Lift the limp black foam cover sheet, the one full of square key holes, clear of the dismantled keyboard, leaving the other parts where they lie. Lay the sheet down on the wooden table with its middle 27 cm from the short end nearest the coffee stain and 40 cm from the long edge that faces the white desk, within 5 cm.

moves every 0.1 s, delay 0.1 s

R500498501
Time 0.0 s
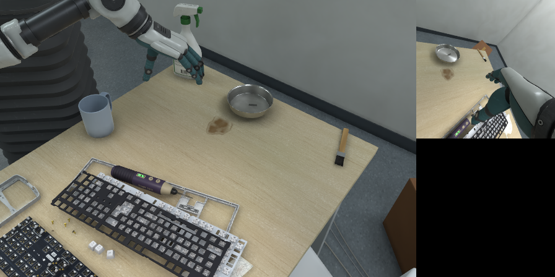C545 R477622429500600500600500509096t515488623i521606624m504606625r487607622l472604602e378596407

Rt500499499i500502499
Rt500492497i500509496m500505498r500503499
Rt498485492i500517490m500513493r500510495l499505497
Rt499481487i500522484m500518487r500515490l499511492
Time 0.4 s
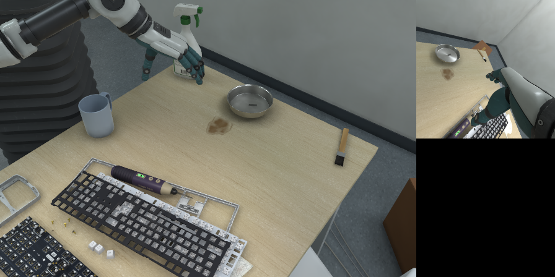C545 R477622429500600500600500509096t515483621i521609623m504609624r487609621l472605602e378595407

Rt500484487i500517487m500517486r500516488l498517485
R500499502i500509491m500512490l499513488
Rt501495495i500504495r500508493
Rt501498498i500501498r500506495l499505495
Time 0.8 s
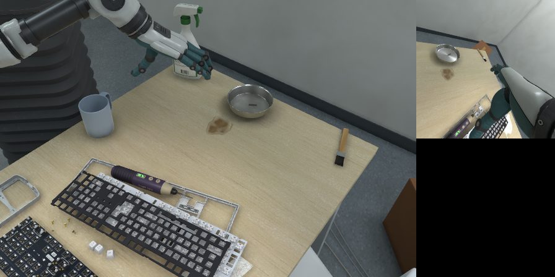C545 R477622429500600500600500509096t514465608i521629608m504629609r487626609l470621588e378595407

Rl499503496
R499503497498497501500
R498510490496492503500t500501501i500499501m500499501r500499501l500500499
R497518480493484506500t500502502r500498502
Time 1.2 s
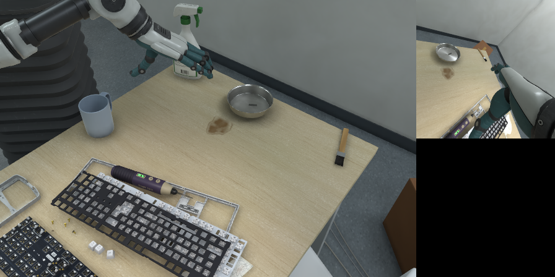C545 R477623428499600499599501511096t515463606i521629607m504630608r487631604l470623586e378595407

R495525471491478507500t500506504i500497502m500498501r500496504l501499501
R492531463491473506500t500502501i500499501
R489535457492469505500t500507505i500496503m500497502l500501499
R486536453493467503500t500502503i500496504m500496504r500497502l500500501
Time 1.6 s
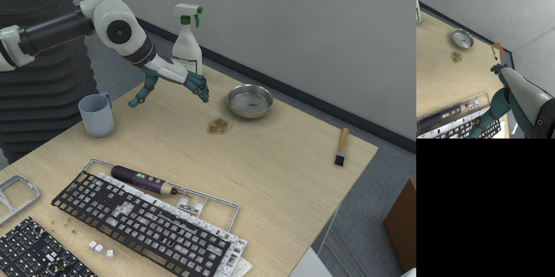C545 R474635415493599486590513541096t515467609i521627609m504628609r487627608l471620589e377593406

R484536453496468499500i500498501m500498502
R482535454498470495500t500504503i500497502m500498501r500496503l501498502
R480534457499474490500t500501500i500497502m500496503
R479533460499479486500t500504502m500498501
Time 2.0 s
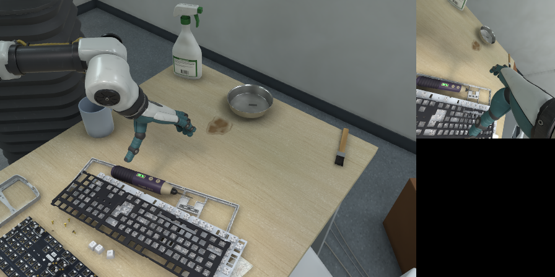C545 R468650395503598480565513574096t515472614i521623612m504625612r487623611l471619590e376588403

R477532462500483483500t500498499i500498502m500497503r500499501l500499501
R476531466499487481500t500501501i500499501m500499501
R478528470498491481500t500511506i500494503m500496502
R481521477497495483500t500501500i500499500m500499500
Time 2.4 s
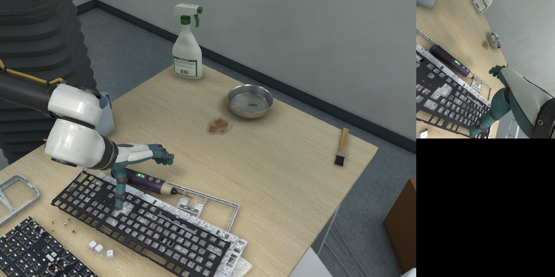C545 R460663380530594482550501587096t515473614i521620614m504622615r487622612l471618591e372584400

R487513486497498488500t500507503i500496502m500497501
R494504494t500494496i500503499m500501500
hold
Rt500495497
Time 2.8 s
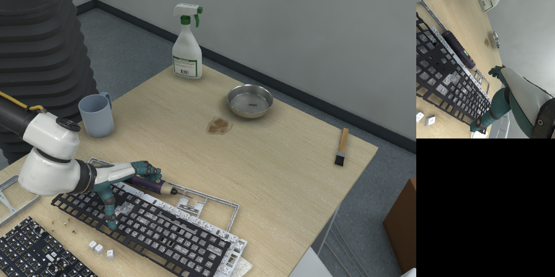C545 R456668374543588480547497588096t515476616i521619616m504620616r487622612l471618591e370585400

hold
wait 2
R499497502
R499496503
R499496503
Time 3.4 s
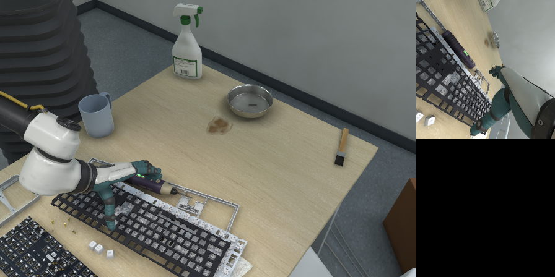C545 R456668374543588481547497588096t514474614i521620615m504621616r487622612l471618591e370585400

hold
hold
hold
R500501502
R499507502e502511501
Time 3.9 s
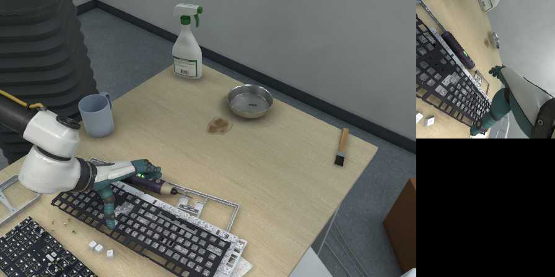C545 R456668375543588480547497588096t514474614i521620615m504621616r487622612l471618591e370584400

R499512502e502516500
R500512501e502516500
R501504501e502509500
hold
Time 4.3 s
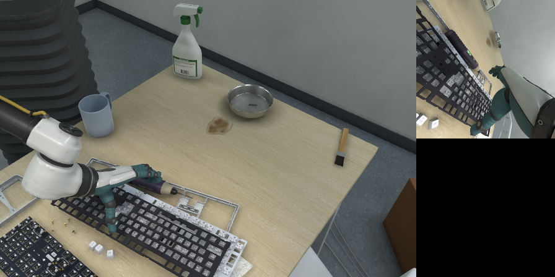C545 R456673375543588481547497588096t514474614i521620615m504621616r487622612l471618591e370588400

hold
hold
hold
hold
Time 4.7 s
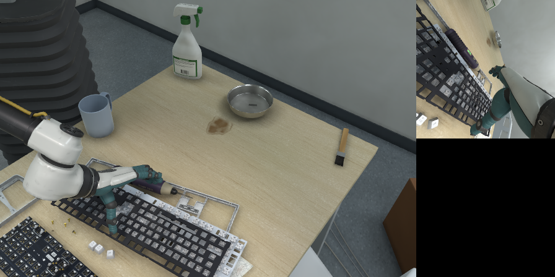C545 R456673375543588480547497588096t514474614i521620615m504621616r487622612l471618591e370588400

R499508500500500499500
R499517499
R499527499
R499529500499501500500
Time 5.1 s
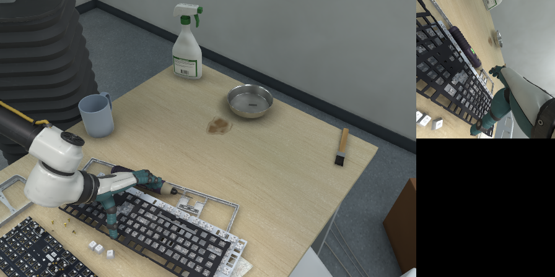C545 R456678374544588481547496588096t514474614i521620615m504621616r487622612l471618591e371593402

R499527502
R499521502
R500515501
R499509502500500500500
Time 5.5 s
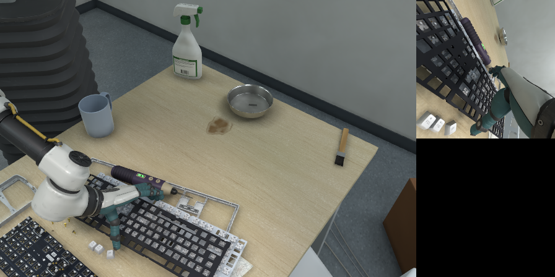C545 R456688374543588480548497588096t514474614i521620615m504621616r487622612l471618591e377602408

R499503502
hold
hold
Rt501502502i501494504m500495504r500494504l501496504
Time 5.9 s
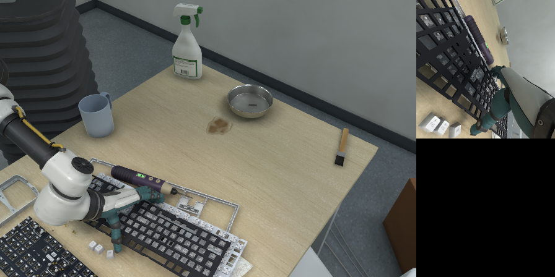C545 R456691374544588480548496588096t514474614i520621615m504621616r487622612l471618591e381604410

Rt501504503i501490507m500491507l501491508
Ri501495504m500495504r500494504l500496504
Ri500498501m500493504r500495503l500495504
Rt501501500i500496501m500498500r500494504l500496503
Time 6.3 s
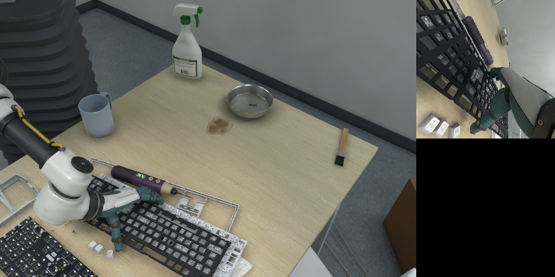C545 R456690374544588481547496588096t514476616i521617618m504617620r488615617l472612597e381604410

R500499501t501503500i500494502m500497500
hold
Rt499504502i500494503m500495502r500498501l500498501
Rl500498501
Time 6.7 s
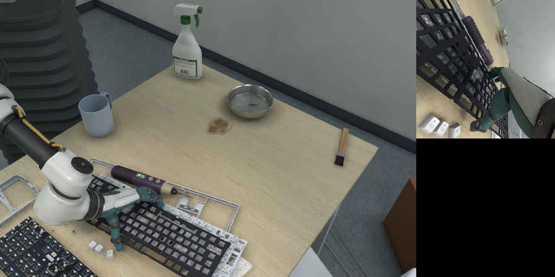C545 R456690374544588481547496588096t516479617i521615619m504616620r488610620l472608600e381604410

Rt499501501
Rt500502501i500493503m500495502r500498501l500499501
hold
R499494500i500493503
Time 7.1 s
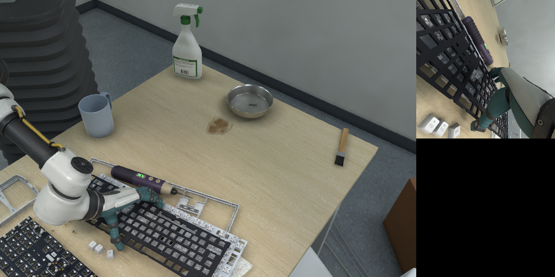C545 R456690374544588481547495588096t514480618i521615619m504616621r488608621l472606601e381604410

R499486500
R499473500
R500462501
R502453505
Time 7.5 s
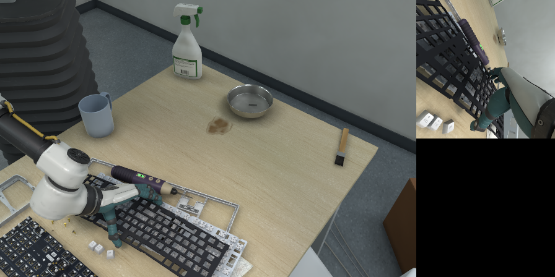C545 R456684374543588480548496588096t515479618i521614620m504612622r488607622l472605602e376601407

R507448513
R515455526500502500500
R524471539500504500500
R528486545500506500500
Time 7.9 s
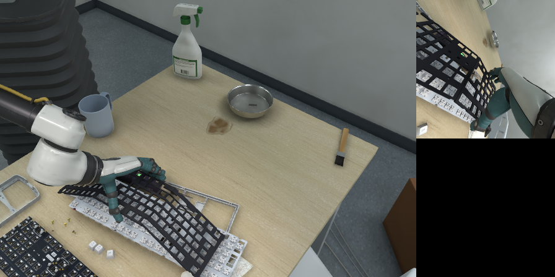C545 R460666380543588479549497587096t515479618i521614620m504612622r488607622l472605602e369582397

R528493543500506500500
R527497540500506500500
R526498538500507500500
R526498539500508499500
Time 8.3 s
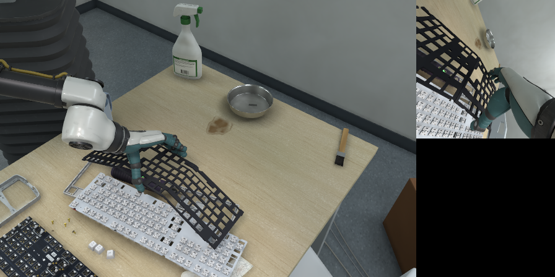C545 R471664396540588476556497583096t515479618i521614620m504612622r488607622l472605602e368587399

R527498540500508499500t498502501
R530498543500509499500
R533498547499510500500
R534498549499511500500
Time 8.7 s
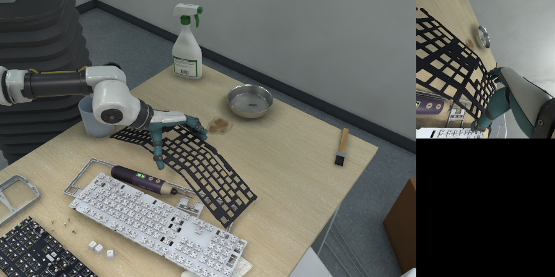C545 R483664413538588472566496575096t514479618i521614620m504612622r488607622l472605602e370609412

R534498550499510500500
R534499549499509500500t501502500i499495502
R533501549499508500500
R533507549500508500500
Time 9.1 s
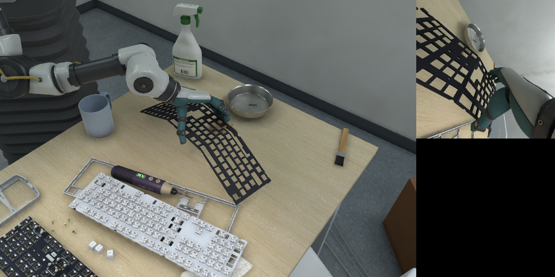C545 R497664432533588466575497566096t514479618i521614620m504612622r488607622l472605602e384627437

R530516545500506499500
R523531536
R515542525499501499500t499501501m500498501
R507546513
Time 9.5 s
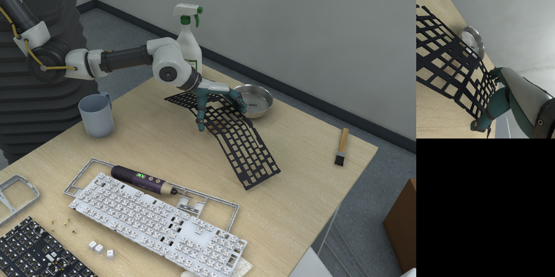C545 R508673448530588464580497560096t515480618i521614620m504612622r488607622l472605602e396631460

R502542504
R499536500500500500500
R499529500
R499521500
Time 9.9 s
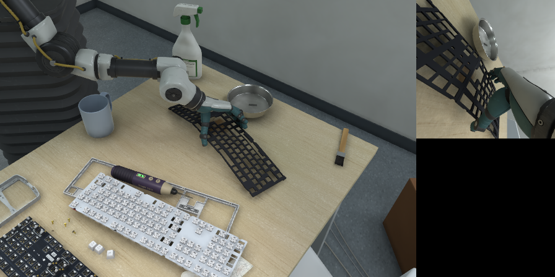C545 R510690450530588464580497560096t514479618i521614620m504612623r488607622l472605602e400631466

R498514501
R499505501
hold
hold
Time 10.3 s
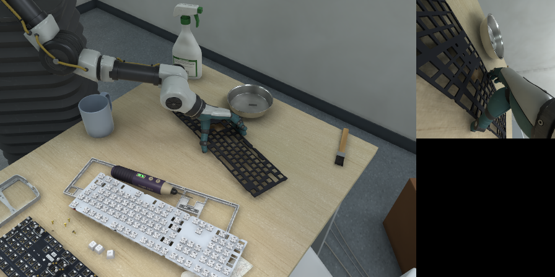C545 R509696450530588464580497560096t514479618i521614620m504612623r488607622l472605602e402630467

hold
hold
R499499500
hold
R499499499
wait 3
Ri500497501m500499500
Rt500501500i500499500m500499500
Rt498498499i500501499m500502499r500502499l500502499
Rt502496498i500503498m500504498r500504498l500504497
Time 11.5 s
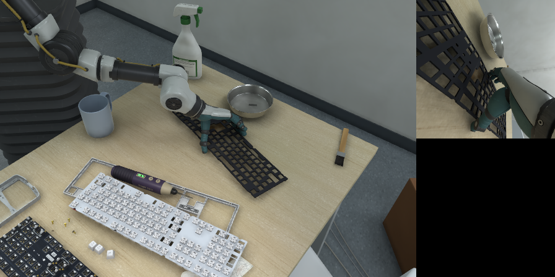C545 R509696450530588464580497560096t514479618i521614619m504612622r488607622l472605602e402630466

R499498501t501494496i500506496m500508494r500508495l501505496
Rt502494496m500506495r500508495l500508494
Rt500497497i500502498r500508494
Rt500501501m500501500
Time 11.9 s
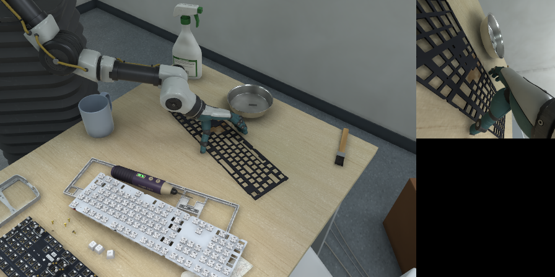C545 R509696450530588464580497560096t515473614i521620616m504619617r488615617l473609599e402630466

R499495501r500503498l499504496
R499486501
R499474501i500500501
R498459501
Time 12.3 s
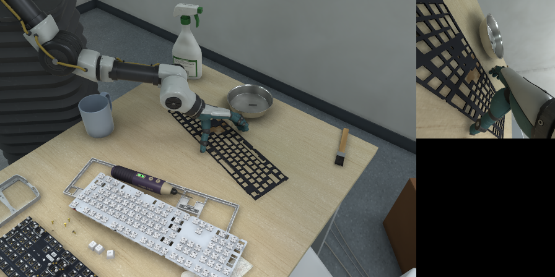C545 R509694450530588464580497560096t515474615i521619615m504620617r488620613l472614595e401630466

R495450501
R489445502
R483449503
R482457504
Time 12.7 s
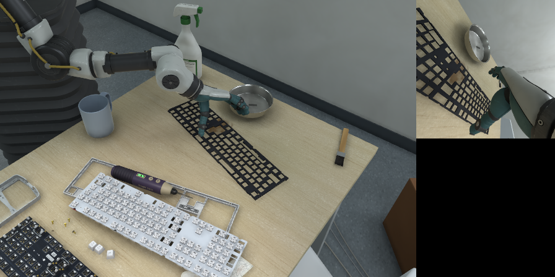C545 R507676450531588464580497560096t515474615i521620616m504620617r488620613l472614595e396632463

R486468503
R492483502
R497493501
hold
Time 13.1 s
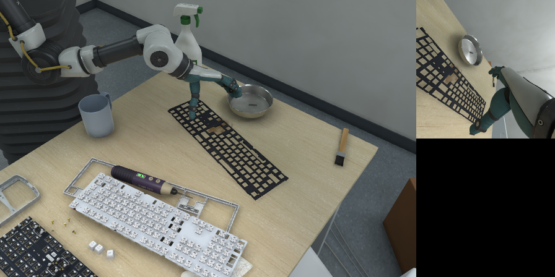C545 R502663451531588464580497560096t515474615i521620616m504620617r488620613l472614595e392634461

hold
hold
hold
hold
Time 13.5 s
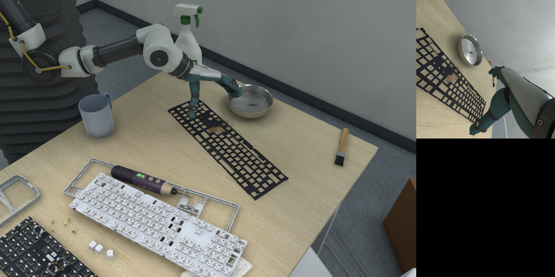C545 R502663451530588464580497560096t515474615i521620616m504620617r488620613l472614595e392634461

hold
hold
hold
hold
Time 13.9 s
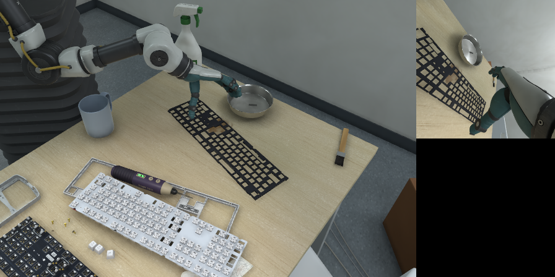C545 R502663451530588464580497560096t515474615i521620616m504620617r488620613l472614595e392634461

done
